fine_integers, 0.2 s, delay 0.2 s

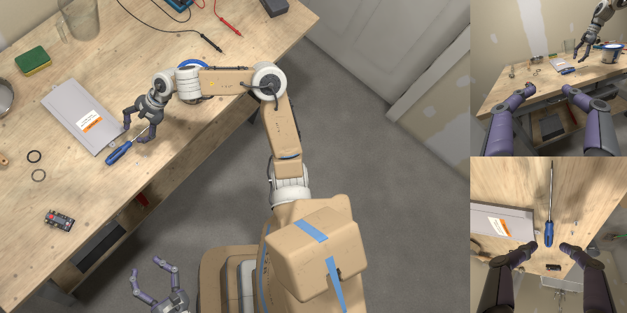R 482 -452 990, 43 23 -87, -69 70 -16, 35, tips 0 -26 146, 0 26 146. L 439 -45 1084, 51 -84 -18, -86 -49 -13, 42, tips 0 30 146, 0 -29 147. Camera 386 131 2311, -14 -35 -93, -99 6 13
48241,-45207,99023,-10423,24123,604,3536,0,-2627,14622,0,2568,14644,43919,-4461,108351,17310,-11326,15480,4236,0,2995,14631,0,-2900,14673

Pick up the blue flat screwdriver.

49571,-44654,96120,-10460,24075,623,3541,0,-2614,14614,0,2605,14652,43913,-4446,108309,17316,-11323,15469,4243,0,3013,14635,0,-2859,14687
